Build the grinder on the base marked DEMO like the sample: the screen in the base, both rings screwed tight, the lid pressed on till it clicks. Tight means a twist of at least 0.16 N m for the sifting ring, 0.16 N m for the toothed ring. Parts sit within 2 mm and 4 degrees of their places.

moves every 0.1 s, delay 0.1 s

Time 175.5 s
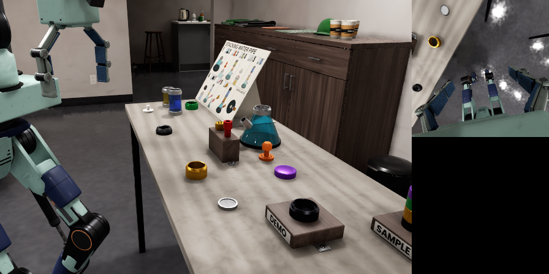C521 R438540423500600500461500408138e377430471

hold
B504501500
B514502500
B528505500
B542507500
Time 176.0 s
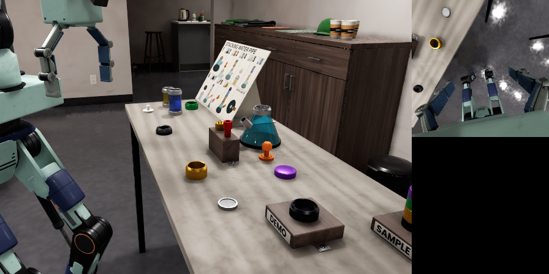C521 R441540422501600500461500408138e379430471

B552509500
B558510500
B559510500
B558510500
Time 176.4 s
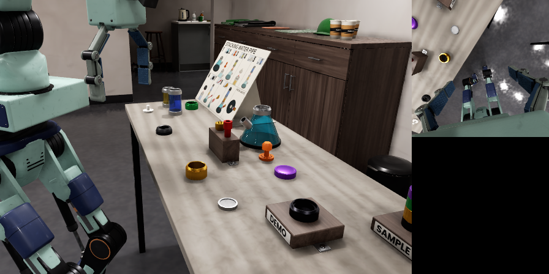C521 R464540417500600500461500408138e400430466

B553509500
B545507500
B532505500
B518503500
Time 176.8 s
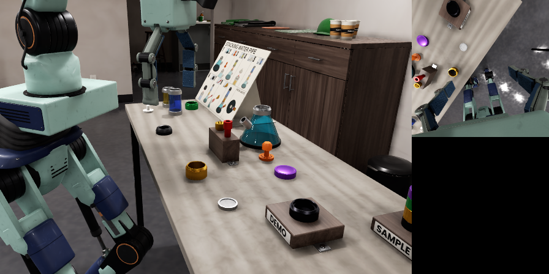C521 R486540412500600500461500408138e423430460

hold
hold
hold
hold
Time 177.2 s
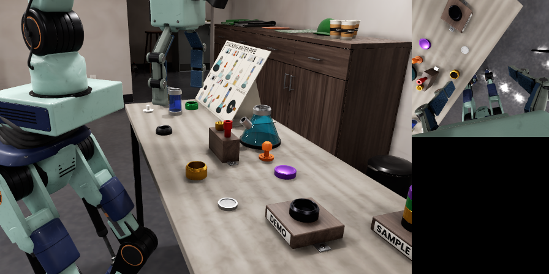C521 R488540411500600500461500408138e427430459

hold
hold
R503506501500500500460
R507514503500500500460
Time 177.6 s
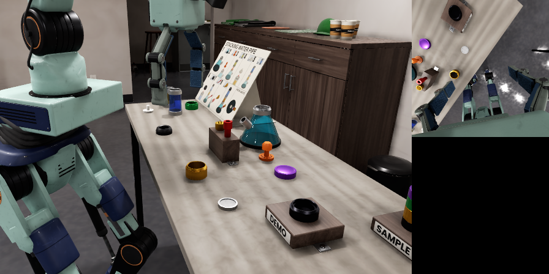C521 R488540411500600500461500408138e427430459

R513527506500500500460
R519538508500500500460
R524547510500500500460
R527554511500501500468
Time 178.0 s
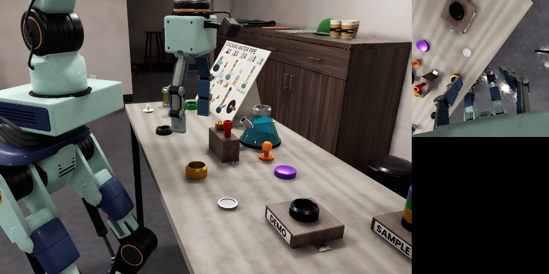C521 R495553414500600501461500408095e434433455

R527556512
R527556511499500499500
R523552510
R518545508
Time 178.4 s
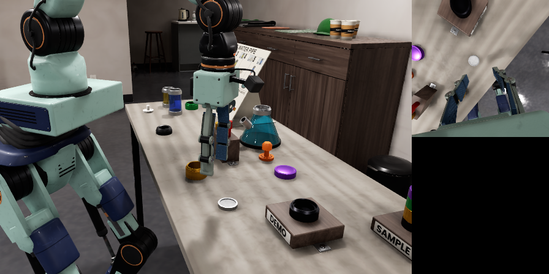C521 R506577418499600500460500408070e453442448

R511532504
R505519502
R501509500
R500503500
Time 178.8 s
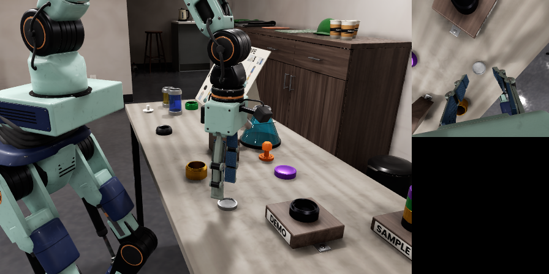C521 R510589420500600500460500408070e463451445

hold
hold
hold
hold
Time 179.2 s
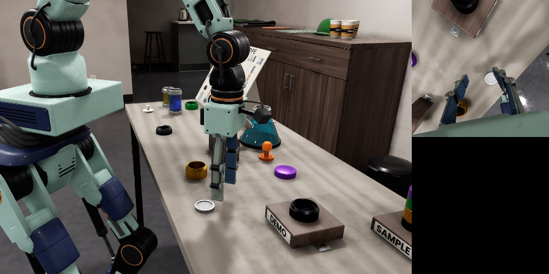C521 R510590420500600500460500408070e463451445

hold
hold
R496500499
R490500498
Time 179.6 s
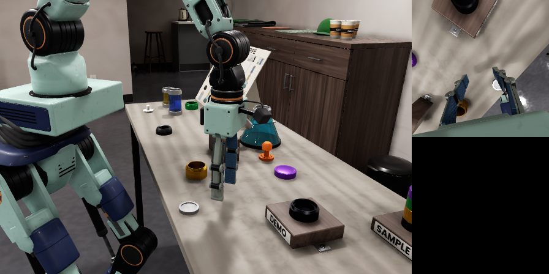C521 R510590420500600500460500408070e463451445

R480499496500501500500
R472500494
R468500493500501500500
R470500493
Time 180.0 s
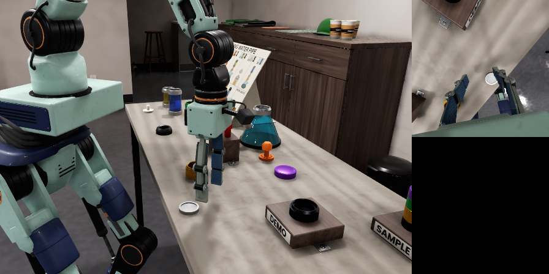C521 R501590418500600500459500409070e459448444

R478499495
R486500497
R493500498
R498500499
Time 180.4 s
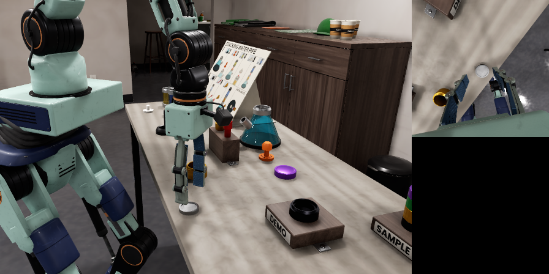C521 R492590416500600500459500409070e454446442

hold
hold
R500501500500500500490
R499503499
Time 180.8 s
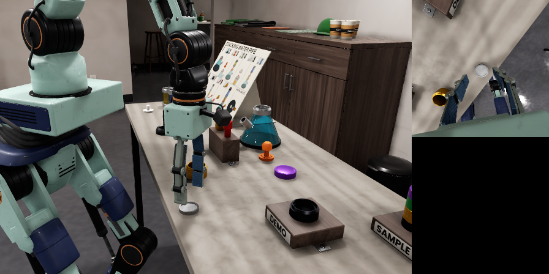C521 R492590416500600500459500409070e454446442

R498505499
R498506499
R499506499
R499506500
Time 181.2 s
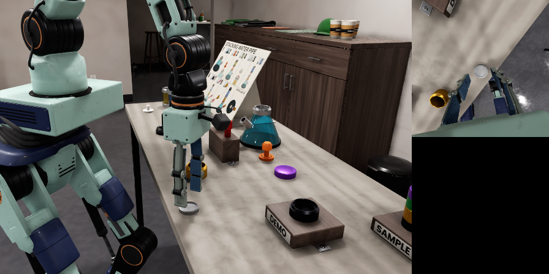C521 R491592416500600500459500409060e455447441

R500506500
R500505500
R500505500
R500506500
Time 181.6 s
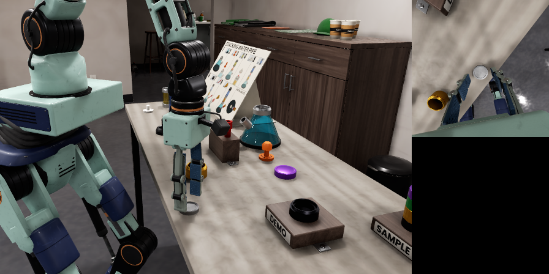C521 R491594416500600500459500409060e456448440

R500506500
R500506500
R500505500
R500505500
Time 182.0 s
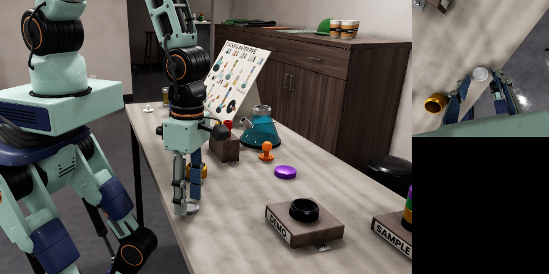C521 R491597416500600500459500409060e458450439

R500506500
R500506500
R500506500
R500500500
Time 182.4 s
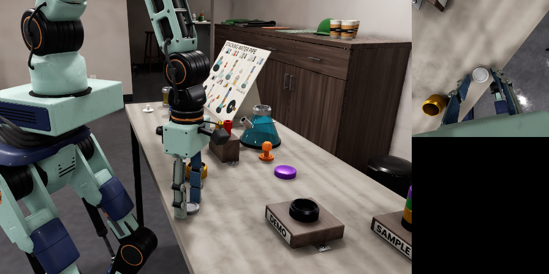C521 R491599416500600500459500409060e459451438

hold
hold
hold
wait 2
R500498499500500501494
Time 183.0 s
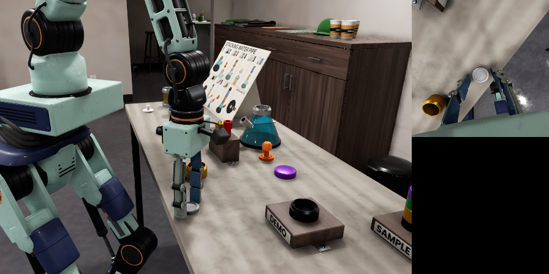C521 R491599416500600500459500409060e459451438

R500496499500500501473
R501496499
hold
hold
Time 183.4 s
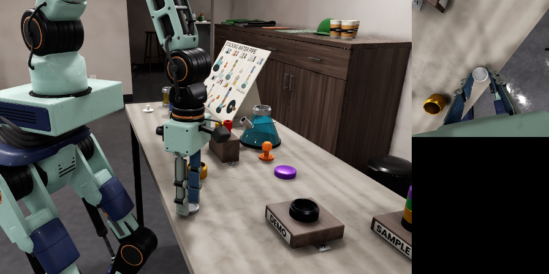C521 R491597415499600500459500409042e459450439

hold
hold
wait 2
R502495500
R506488498
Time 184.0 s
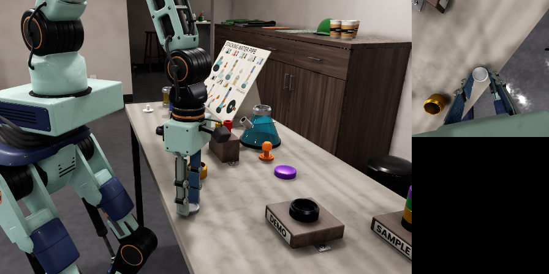C521 R491597415499600500459500409041e459450439

R519483495
R532481491
R545482488
R552483486
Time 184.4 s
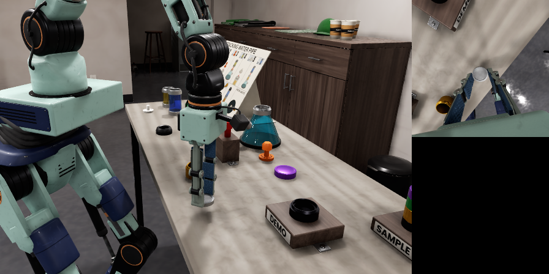C521 R501590412499600500459500409041e458449440

R556484484
R556485484
R554485485
R554485485
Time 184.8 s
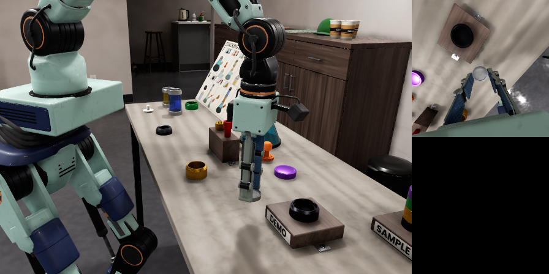C521 R525582405498600501459500409041e467456439

R550490486
R543496488
R528504493
R514508497
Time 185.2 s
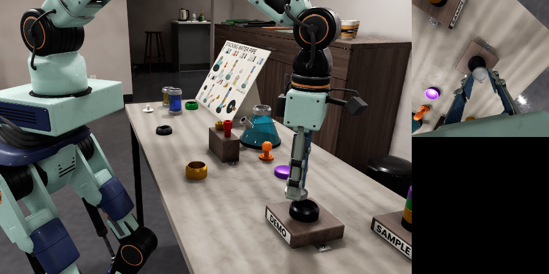C521 R545579400498600501459500409041e476469437

R505507498
R501502499
hold
hold
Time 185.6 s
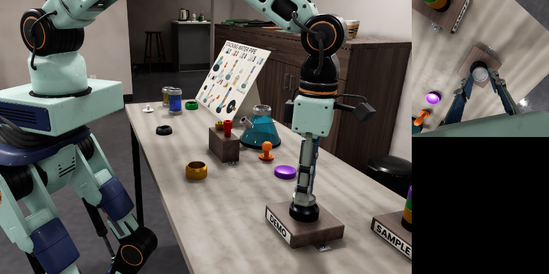C521 R547581399499600500459500409041e478473436

R501503501
R502506501
R503508501
R502507500
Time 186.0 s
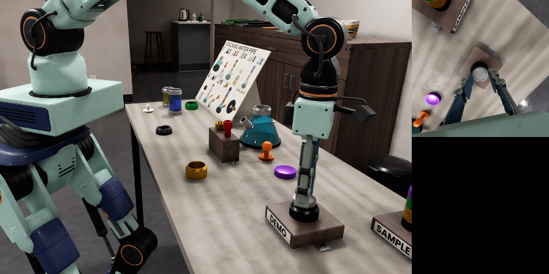C521 R547583399499600500459500409041e479474436

R500506500500500499500
R500505500
R500504500
R500504500
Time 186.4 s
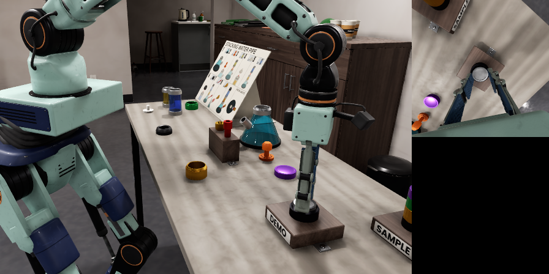C521 R548585399500600500459500409041e479475436

hold
hold
R500500500
hold
hold
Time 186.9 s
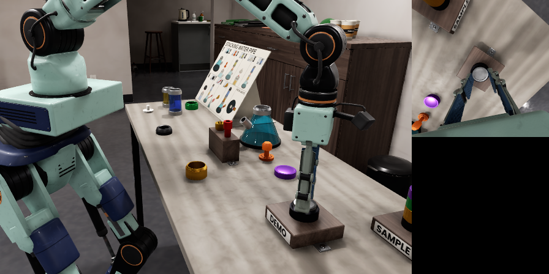C521 R548585399500600500459501409041e479475436

hold
R501501500500500500520
hold
hold
R500500500
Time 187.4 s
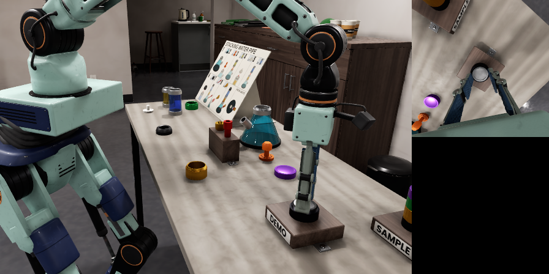C521 R548585399500600500459500409049e480475436

hold
hold
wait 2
R499495500500496500508
R498489502500491500500
